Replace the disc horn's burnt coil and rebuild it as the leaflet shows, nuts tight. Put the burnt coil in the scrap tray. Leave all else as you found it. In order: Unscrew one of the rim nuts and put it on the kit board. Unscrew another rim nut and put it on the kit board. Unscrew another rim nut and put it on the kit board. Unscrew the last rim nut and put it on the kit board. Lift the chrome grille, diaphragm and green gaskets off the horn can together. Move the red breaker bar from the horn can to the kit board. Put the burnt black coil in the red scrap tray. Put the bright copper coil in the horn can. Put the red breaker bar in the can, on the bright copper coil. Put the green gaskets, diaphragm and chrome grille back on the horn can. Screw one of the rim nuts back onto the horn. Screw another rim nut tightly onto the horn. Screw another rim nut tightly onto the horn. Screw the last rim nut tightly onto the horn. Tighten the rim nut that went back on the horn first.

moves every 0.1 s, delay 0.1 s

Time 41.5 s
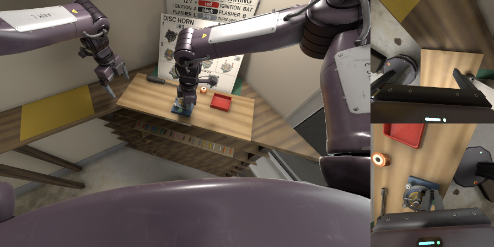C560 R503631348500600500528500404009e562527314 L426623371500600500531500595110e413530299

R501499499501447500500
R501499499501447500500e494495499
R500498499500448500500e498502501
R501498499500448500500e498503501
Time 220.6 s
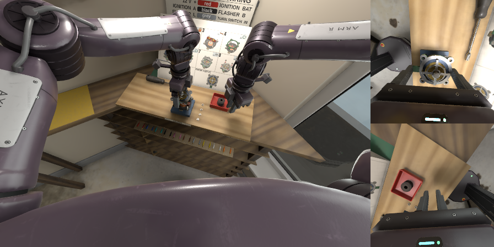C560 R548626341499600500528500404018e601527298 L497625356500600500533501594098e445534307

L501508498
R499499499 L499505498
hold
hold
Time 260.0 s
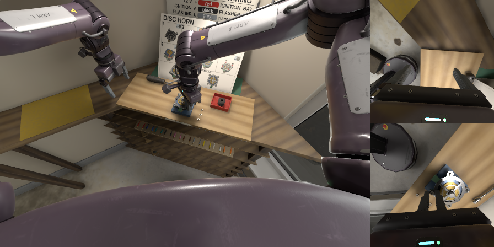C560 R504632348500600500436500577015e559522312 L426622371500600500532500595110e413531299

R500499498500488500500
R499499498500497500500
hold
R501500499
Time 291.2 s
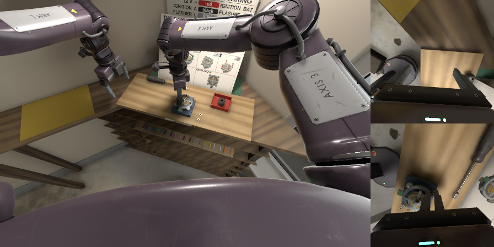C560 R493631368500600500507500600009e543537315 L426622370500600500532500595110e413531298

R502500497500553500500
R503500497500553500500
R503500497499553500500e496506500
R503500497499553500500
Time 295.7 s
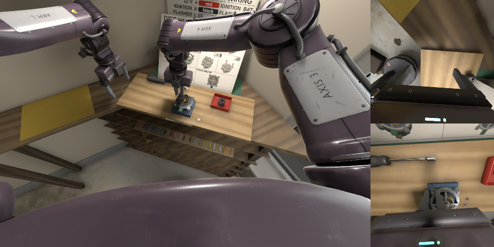C560 R494632367500600500599500483015e542534315 L426623371500600500532500595110e413531299

R501499499500447500500e497504500
R501500498500448501500e498506501
R501499499500448500500e498504500
R502499499501447500500e496503500
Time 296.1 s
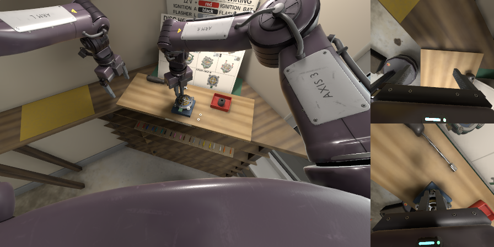C560 R493632367500600500575500567015e542534315 L426623371500600500532500595110e413531299

R502500498500447500500e495501499
R502499498500447500500e497504500
R501499498500447500500
R501500499500448500500e497504500
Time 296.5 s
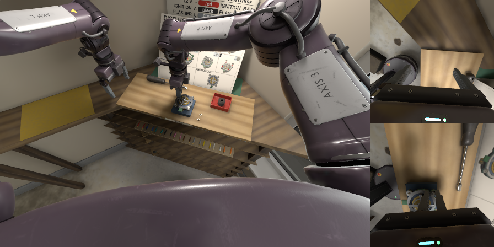C560 R493632367500600500503500600015e542533314 L426622370500600500532500595110e413531298

R503500499500448500500e498507501
R503500498500451500485
R502499499500468500500
R500499498500487500500
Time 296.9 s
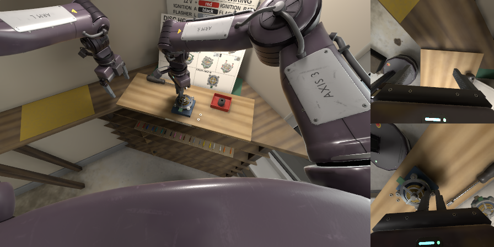C560 R493632368500600500441500581015e541533314 L426622370500600500532500595110e412531298

R500499498500497500500
R501499498
hold
hold
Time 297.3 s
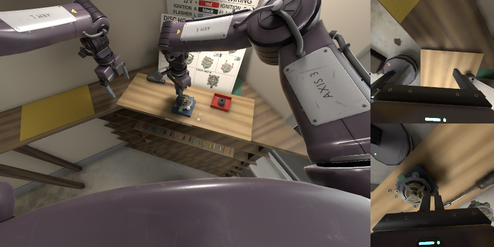C560 R493632367500600500439500579009e541533314 L426623370500600500532500595110e413531298

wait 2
R502499498500521500500
R502499498500543500500
R502499498500551500500
R502499498500551500500
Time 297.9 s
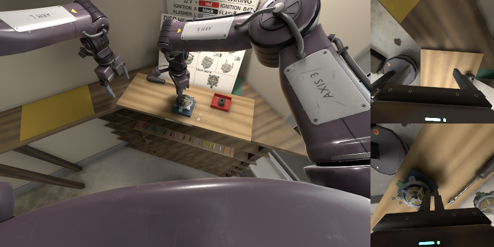C560 R493632367500600500476500597009e543536315 L426623370500600500532500595110e413531298

R502499498500551500500
R502500498500551500500
R502500497500551500500
R502499497500550500500e496507500
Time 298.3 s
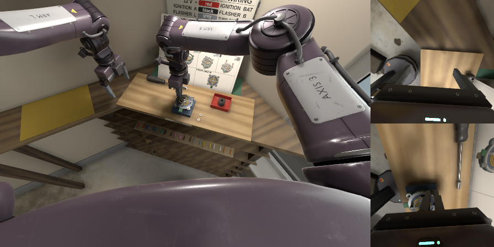C560 R493632368500600500543500591009e544540316 L426623370500600500532500595110e413531298

R502500497500550500500e494502499
R502499498500551500500e494501499
R501499497500551500500e494502499
R501499497500551500500e496504500
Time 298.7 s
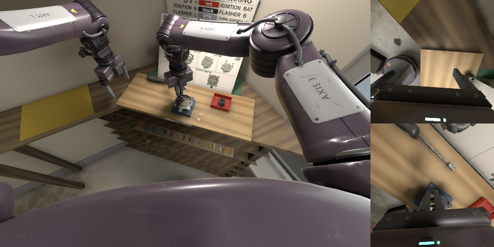C560 R494632368500600500597500526009e544541316 L426622370500600500532500595110e413531298

R501499497500551500500e496504500
R501499497500551500500e494501499
R501499497499551500500e493502499
R501499498500551500500e493503499
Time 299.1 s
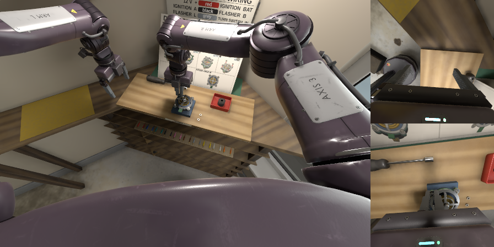C560 R493632367500600500591500459009e544541316 L426623370500600500532500595110e412531298

R501499498500551500500e496504500
R501499498500550500500e496504500
R502499498500546500500e494501499
R501499498500541500500
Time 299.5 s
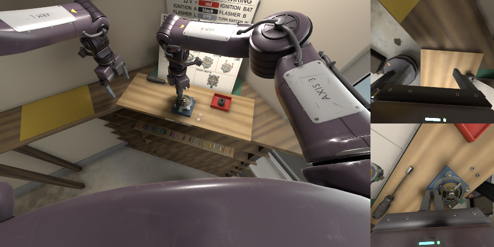C560 R493632367500600500529500404009e544542316 L426622370500600500532500595110e412531298

R501499498500535500500e494501499
R501499498500531501500
R501499499500529501500
R501499499500527500500e496503500
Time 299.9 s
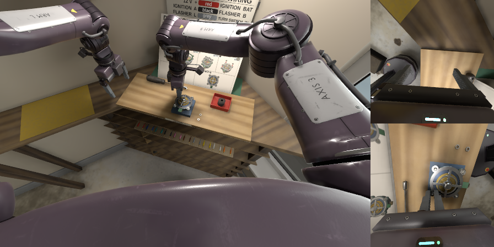C560 R494632367500600500478500402009e545542316 L426622370500600500532500595110e412531299

R501499499500517500500
hold
hold
R500499499500518500500e494500499
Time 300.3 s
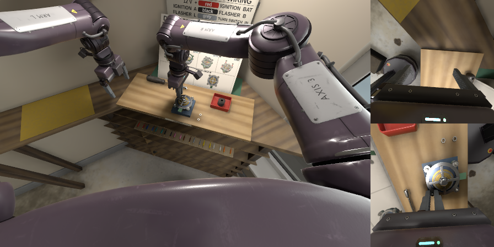C560 R494632368500600500459500409009e544542316 L426623371500600500532500595110e412531299

R500499499500532500500
R500499499501523501500
R500499499500509501500
hold
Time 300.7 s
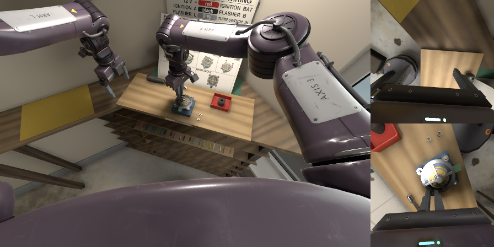C560 R494632368500600500433500425009e544542316 L426622371500600500532500595110e413531299

hold
R501499498501517500500e496498499
R501499498501532500500
R501499498500524501500
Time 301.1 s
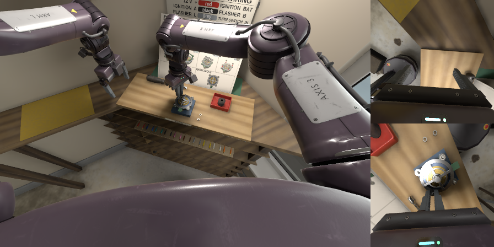C560 R494632367501600500421501438009e544542316 L426622371500600500532500595110e412531299

hold
hold
hold
hold
R500499498500518500500e494498499
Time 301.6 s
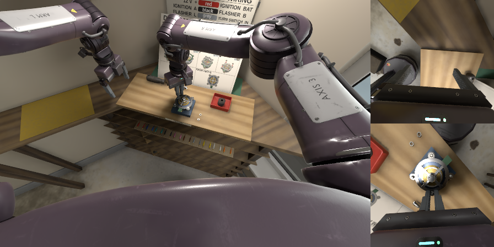C560 R494632367500600500413500450010e545542316 L426622370500600500532500595110e412531298

R501499498500533500500
R501499498500524500500
hold
hold
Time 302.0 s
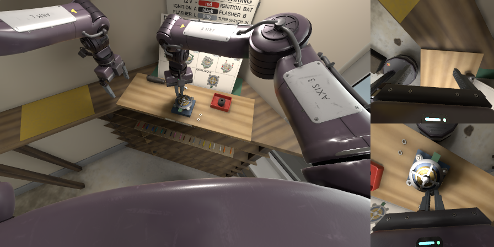C560 R493632367500600500402500480010e544543316 L426622370500600500532500595110e412531298

hold
R501499498500500500510
R501499498500500500506
hold
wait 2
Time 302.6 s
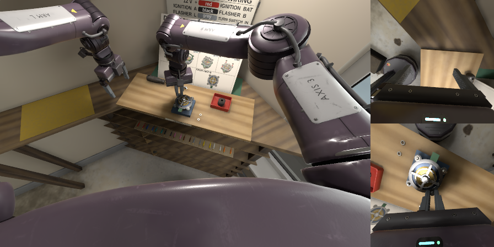C560 R493632367500600500402500480020e544543316 L426622370500600500532500595110e413531298

hold
hold
hold
R502492498500498500500e497494499
R503485498500493501500e498485498
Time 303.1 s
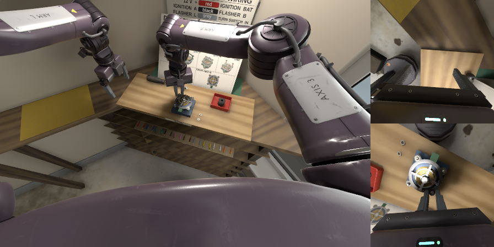C560 R493631367500600500402500478016e544541316 L426623370500600500532500595110e413531298

R507482495500477501503e504480498
R511483489500459500500
R518487484500451500500
R523494480500450500500
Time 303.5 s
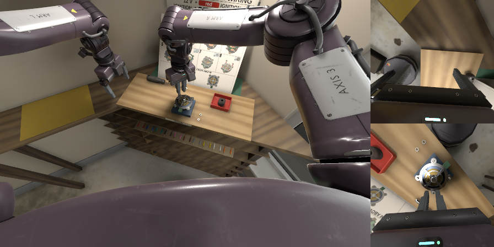C560 R496624365500600500420500439016e548534316 L426622370500600500532500595110e413531299

R526498478500450500503e526480495
R526499477500450500500e524480493
R526499477500450500500e522482492
R525500477500449500500e524488493
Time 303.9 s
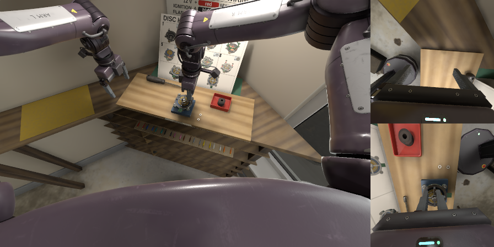C560 R508624354500600500494500400019e563522312 L426622371500600500532500595110e412531299

R523502479500449500500e522495495
R522506481500450500500e520502497
R516513486500450500500e516510500
R510519491500450500500e508515504
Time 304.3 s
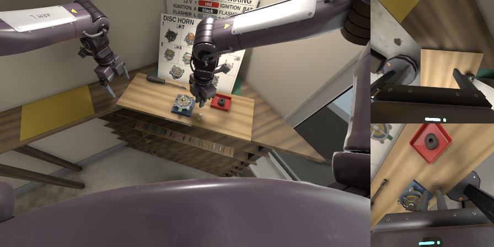C560 R517627347500600500565500424019e573522310 L426622371500600500532500595110e412531299

R505522495500455500500e502518506
R502522497500464500500e496515506
R500518498500479500500e496512505
R500511499e497513505
